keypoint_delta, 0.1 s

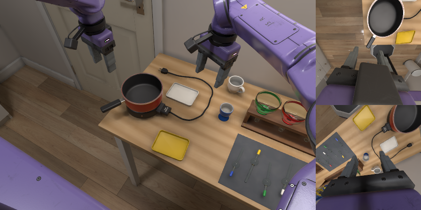R 133 462 455, -7 100 -1, -62 -4 78, 64. L -185 475 533, 0 100 0, 75 0 -66, 58. Camera 741, -3 80 60, 100 3 0

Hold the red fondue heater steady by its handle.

R481537508474500494505497514 L498548483493500494505500507
